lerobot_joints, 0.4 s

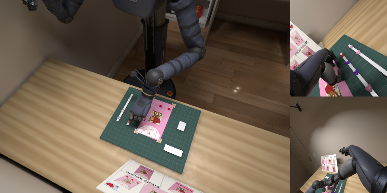R joints 38 23 -1 129 76 -75 58, 450 -72 487, -9 93 -35, 94 20 28, 96, tips 15 -12 123, 21 106 124, 4 106 125, -13 107 122, -28 104 102. L joints -5 27 -1 113 20 -67 12, 479 307 36, 5 0 -100, -100 1 -5, 11, tips 18 -28 107, 17 -66 108, 7 -43 74, -10 -40 66, -21 -39 60. Torso joints 773. Camera 758 584 813, -42 -34 -84, -58 81 -4
{"right_j1.pos": 38.4, "right_j2.pos": 22.9, "right_j3.pos": -1.3, "right_j4.pos": 128.6, "right_j5.pos": 76.2, "right_j6.pos": -75.5, "right_j7.pos": 58.3, "right_grip.pos": 100, "right_thumb_x.pos": 14.9, "right_thumb_y.pos": -12.0, "right_thumb_z.pos": 123.1, "right_index_x.pos": 21.1, "right_index_y.pos": 105.6, "right_index_z.pos": 124.2, "right_middle_x.pos": 3.9, "right_middle_y.pos": 106.3, "right_middle_z.pos": 125.3, "right_ring_x.pos": -12.5, "right_ring_y.pos": 106.7, "right_ring_z.pos": 121.6, "right_little_x.pos": -28.2, "right_little_y.pos": 104.3, "right_little_z.pos": 102.2, "left_j1.pos": -4.6, "left_j2.pos": 27.0, "left_j3.pos": -1.0, "left_j4.pos": 113.4, "left_j5.pos": 20.2, "left_j6.pos": -66.8, "left_j7.pos": 11.6, "left_grip.pos": 12, "left_thumb_x.pos": 17.8, "left_thumb_y.pos": -28.0, "left_thumb_z.pos": 106.6, "left_index_x.pos": 17.4, "left_index_y.pos": -65.5, "left_index_z.pos": 108.1, "left_middle_x.pos": 6.6, "left_middle_y.pos": -43.2, "left_middle_z.pos": 74.1, "left_ring_x.pos": -10.1, "left_ring_y.pos": -40.0, "left_ring_z.pos": 66.1, "left_little_x.pos": -21.4, "left_little_y.pos": -39.1, "left_little_z.pos": 59.6, "t1.pos": 773.0}

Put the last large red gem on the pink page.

{"right_j1.pos": 38.4, "right_j2.pos": 22.9, "right_j3.pos": -1.2, "right_j4.pos": 128.7, "right_j5.pos": 76.2, "right_j6.pos": -75.5, "right_j7.pos": 58.4, "right_grip.pos": 100, "right_thumb_x.pos": 14.9, "right_thumb_y.pos": -12.0, "right_thumb_z.pos": 123.1, "right_index_x.pos": 21.1, "right_index_y.pos": 105.6, "right_index_z.pos": 124.2, "right_middle_x.pos": 3.9, "right_middle_y.pos": 106.3, "right_middle_z.pos": 125.3, "right_ring_x.pos": -12.6, "right_ring_y.pos": 106.7, "right_ring_z.pos": 121.6, "right_little_x.pos": -28.2, "right_little_y.pos": 104.3, "right_little_z.pos": 102.2, "left_j1.pos": 4.1, "left_j2.pos": 24.0, "left_j3.pos": -5.7, "left_j4.pos": 106.4, "left_j5.pos": 18.0, "left_j6.pos": -70.3, "left_j7.pos": 12.4, "left_grip.pos": 12, "left_thumb_x.pos": 17.8, "left_thumb_y.pos": -28.2, "left_thumb_z.pos": 106.5, "left_index_x.pos": 17.3, "left_index_y.pos": -65.3, "left_index_z.pos": 108.1, "left_middle_x.pos": 6.6, "left_middle_y.pos": -43.2, "left_middle_z.pos": 74.3, "left_ring_x.pos": -10.1, "left_ring_y.pos": -40.0, "left_ring_z.pos": 65.6, "left_little_x.pos": -20.8, "left_little_y.pos": -39.3, "left_little_z.pos": 59.1, "t1.pos": 773.1}
